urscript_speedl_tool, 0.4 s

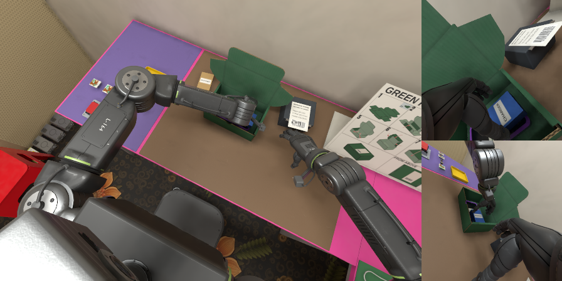R 265 596 166, -2 100 8, -24 -9 97, 81, tips 12 -13 102, 18 91 102, 4 93 104, -11 92 101, -24 90 85. L 161 680 337, 0 100 0, -48 0 -88, 69, tips 13 2 105, 17 -80 105, 3 -81 106, -11 -81 102, -23 -81 89. Base. Camera 1556, 2 95 32, 100 -2 0

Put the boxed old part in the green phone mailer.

speedl(in_tool([0.000, 0.000, 0.000, 0.00, 0.00, 0.00]), a=5) # right
rq_move(1) # right
set_thumb([0.000, 0.000, 0.000]) # right
set_index([0.000, 0.000, 0.000]) # right
set_middle([0.000, 0.000, 0.000]) # right
set_ring([0.000, 0.000, 0.000]) # right
set_little([0.000, 0.000, 0.000]) # right
speedl(in_tool([-0.141, 0.037, -0.090, 0.03, -0.11, 0.24]), a=5) # left
rq_move(18) # left
set_thumb([0.000, 0.008, 0.000]) # left
set_index([0.000, -0.007, 0.000]) # left
set_middle([0.000, -0.007, -0.003]) # left
set_ring([0.000, -0.007, 0.000]) # left
set_little([0.000, -0.006, -0.003]) # left
set_base([0.000, 0.000, 0.000])
